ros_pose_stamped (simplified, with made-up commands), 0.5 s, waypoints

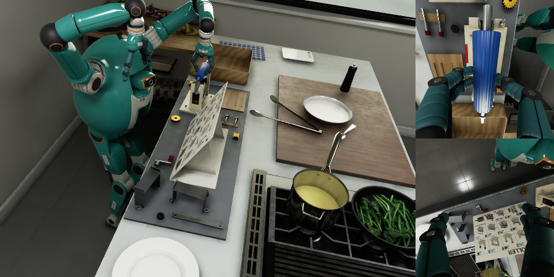R 278 -265 405, 0 0 -100, 0 100 0, 126, tips 0 -75 146, 12 74 147, -12 74 147. L 348 208 217, 0 1 -100, -98 -21 0, 33, tips 0 25 145, 12 -26 147, -12 -25 146. Base. Camera 979 -1299 1078, -27 74 -62, 90 42 10
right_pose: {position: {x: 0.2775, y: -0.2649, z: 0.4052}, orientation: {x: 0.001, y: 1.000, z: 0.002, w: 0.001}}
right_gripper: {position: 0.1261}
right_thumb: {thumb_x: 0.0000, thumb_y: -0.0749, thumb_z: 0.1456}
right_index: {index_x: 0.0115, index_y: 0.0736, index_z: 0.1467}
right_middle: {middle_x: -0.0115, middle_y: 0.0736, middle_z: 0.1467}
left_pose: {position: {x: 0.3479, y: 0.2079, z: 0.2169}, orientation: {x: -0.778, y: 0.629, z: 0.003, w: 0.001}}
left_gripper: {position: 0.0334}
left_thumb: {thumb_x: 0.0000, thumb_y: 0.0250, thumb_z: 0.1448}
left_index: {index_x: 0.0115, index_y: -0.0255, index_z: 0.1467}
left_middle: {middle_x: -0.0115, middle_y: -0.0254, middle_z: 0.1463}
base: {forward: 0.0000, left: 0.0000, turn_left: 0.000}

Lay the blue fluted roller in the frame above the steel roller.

right_pose: {position: {x: 0.2776, y: -0.2650, z: 0.4051}, orientation: {x: 0.001, y: 1.000, z: 0.002, w: 0.001}}
left_pose: {position: {x: 0.3469, y: 0.2072, z: 0.1807}, orientation: {x: -0.775, y: 0.632, z: -0.001, w: 0.000}}
left_gripper: {position: 0.0185}
left_thumb: {thumb_x: 0.0000, thumb_y: -0.0037, thumb_z: 0.1322}
left_index: {index_x: 0.0115, index_y: -0.0006, index_z: 0.1377}
left_middle: {middle_x: -0.0115, middle_y: -0.0015, middle_z: 0.1373}
